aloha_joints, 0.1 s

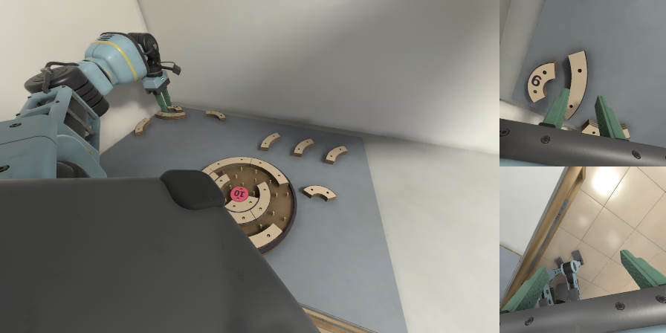R joints 151 74 -89 129 -68 105 -112, 376 -327 181, 0 0 -100, -17 -99 0, 110. L joints 121 89 -78 50 -95 96 -80, 337 802 72, 0 -1 -100, -64 -77 0, 40. Torso joints 269. Base. Head 52 47. Camera 204 63 409, 42 54 -73, 79 -62 0
[2.116, 1.559, -1.354, 0.867, -1.657, 1.681, -1.389, 0.36, 2.634, 1.285, -1.552, 2.248, -1.187, 1.830, -1.958, 1.00, 0.269, 0.000, 0.000, 0.000, 0.908, 0.819]

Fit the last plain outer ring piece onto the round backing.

[2.117, 1.537, -1.346, 0.811, -1.673, 1.672, -1.440, 0.36, 2.634, 1.285, -1.552, 2.247, -1.187, 1.830, -1.958, 1.00, 0.269, 0.000, 0.000, 0.000, 0.907, 0.819]
